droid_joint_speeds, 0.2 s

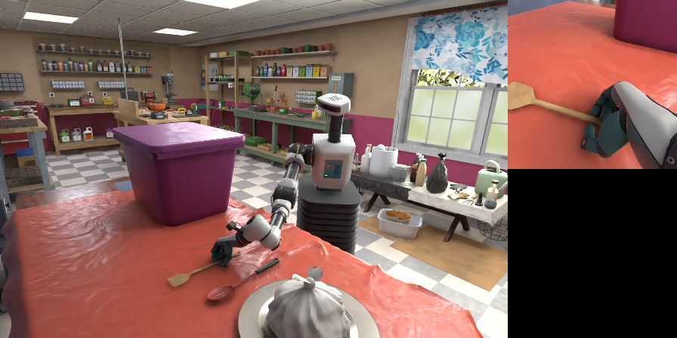R joints 77 10 23 -42 -89 138, 677 -484 0, 35 -35 -87, -71 -71 0, 9, tips 17 26 106, 19 56 108, 6 43 74, -10 40 65, -22 39 59. Torso joints 154. Camera 1655 -243 661, -95 -10 -28, -11 99 1

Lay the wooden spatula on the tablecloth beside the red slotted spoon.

[0.02, 0.00, -0.04, 0.00, 0.02, 0.01, 1.00, 0.006, 0.061, -0.028, 0.010, -0.053, -0.037, 0.000, -0.001, -0.011, 0.000, 0.000, -0.022, 0.004, 0.000, -0.016, 0.000]
